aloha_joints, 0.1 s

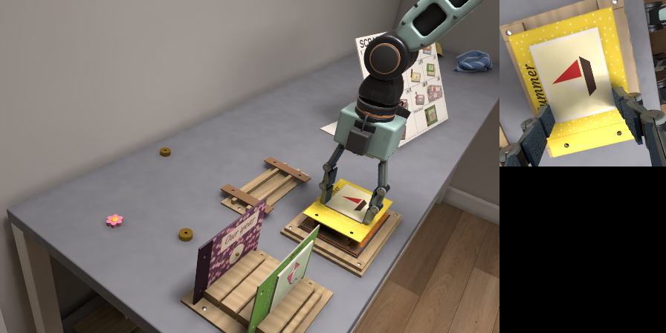R joints 21 22 16 126 -11 33 -87, 410 -48 67, 0 0 -100, -100 0 0, 75. Torso joints 326. Camera 223 599 519, 45 -72 -53, -80 -59 11
[0.368, 0.390, 0.275, 2.193, -0.191, 0.579, -1.522, 0.54, 0.326]

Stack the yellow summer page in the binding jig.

[0.364, 0.397, 0.276, 2.196, -0.191, 0.570, -1.517, 0.48, 0.326]
